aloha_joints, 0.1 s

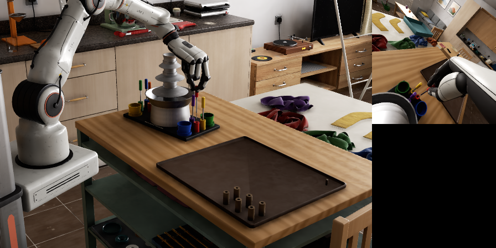R joints -2 35 79 -68 83 80, 726 -121 1071, 1 -7 -100, 11 -99 7, 1, tips 22 56 177, 34 76 178, 9 79 178, -14 61 80, -31 59 72. Torso joints 595. Base. Camera -938 -1165 1703, 78 51 -37, 55 -84 0
[-0.043, 0.611, 1.375, -1.192, 1.442, 1.392, 0.00, 0.022, 0.056, 0.177, 0.034, 0.076, 0.178, 0.009, 0.079, 0.178, -0.014, 0.061, 0.080, -0.031, 0.059, 0.072, 0.595, 0.000, 0.000, 0.000]

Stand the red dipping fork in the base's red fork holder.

[-0.040, 0.606, 1.382, -1.191, 1.437, 1.393, 0.00, 0.022, 0.065, 0.174, 0.032, 0.072, 0.177, 0.009, 0.073, 0.175, -0.014, 0.062, 0.079, -0.030, 0.059, 0.073, 0.595, 0.000, 0.000, 0.000]
